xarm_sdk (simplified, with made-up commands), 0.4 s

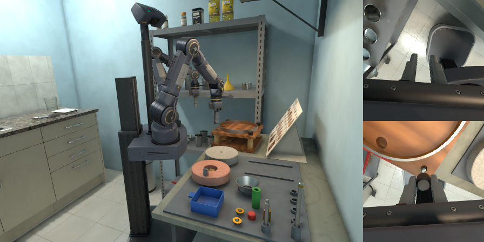R 362 18 168, 0 0 -100, 10 -99 0, 25. L 252 335 211, 0 0 -100, 7 -100 0, 22. Base. Camera 180 -1244 503, -2 97 -25, 100 1 -5
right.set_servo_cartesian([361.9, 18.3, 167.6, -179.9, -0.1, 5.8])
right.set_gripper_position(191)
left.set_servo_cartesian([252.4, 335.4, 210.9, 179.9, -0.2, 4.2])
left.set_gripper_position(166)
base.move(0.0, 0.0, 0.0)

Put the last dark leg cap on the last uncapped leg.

right.set_servo_cartesian([362.5, 18.2, 144.5, -179.9, -0.1, 5.8])
right.set_gripper_position(0)
left.set_servo_cartesian([252.4, 335.4, 210.9, 180.0, -0.2, 4.2])
base.move(-0.1, -0.1, 0.0)
